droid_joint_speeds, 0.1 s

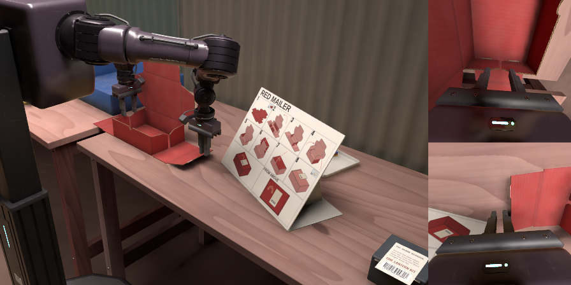R joints 81 55 -107 103 -66 -11 139, 424 -262 61, 0 0 -100, 5 100 0, 13. L joints 91 37 -116 100 -65 -4 58, 451 169 84, 1 0 -100, -100 5 -1, 42. Torso joints 854. Base. Camera -518 -1087 724, 69 57 -45, 64 -77 1

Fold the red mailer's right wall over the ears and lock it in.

[0.00, -0.02, 0.00, -0.02, 0.00, 0.01, 0.00, 0.89, 0.00, 0.00, 0.00, 0.00, 0.00, 0.00, 0.00, 0.60, 0.000, 0.000, 0.000, 0.00]
